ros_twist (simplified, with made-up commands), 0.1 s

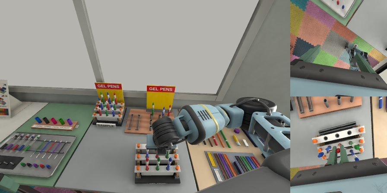R 365 -157 154, 27 -7 -96, -28 -96 -1, 11. L 327 382 237, 1 0 -100, 0 -100 0, 110. Base. Head -16 36. Camera 119 -24 648, 78 -22 -59, -27 -96 0

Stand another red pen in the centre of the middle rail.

right_twist: {linear: {x: 0.000, y: 0.000, z: 0.000}, angular: {x: 0.00, y: 0.00, z: 0.00}}
right_gripper: {position: 0.022}
left_twist: {linear: {x: 0.000, y: 0.000, z: 0.000}, angular: {x: 0.00, y: 0.00, z: 0.00}}
left_gripper: {position: 0.110}
cmd_vel: {linear: {x: 0.000, y: 0.000}, angular: {z: 0.00}}
head: {pan: 0.00, tilt: 0.00}
